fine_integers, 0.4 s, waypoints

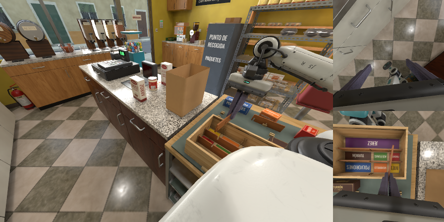R 239 -511 159, 0 17 -99, 100 -4 0, 4. L 217 466 93, 0 0 -100, 87 -50 0, 128. Base. Head -40 38. Camera 136 -55 474, 60 -51 -62, -64 -77 0
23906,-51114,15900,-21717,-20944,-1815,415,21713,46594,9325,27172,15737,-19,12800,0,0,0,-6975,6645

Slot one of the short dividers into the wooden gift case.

23715,-48904,15787,-20273,-22124,-1816,24,21706,46583,9322,27167,15731,-21,12800,1,-2,-4,-6969,6643
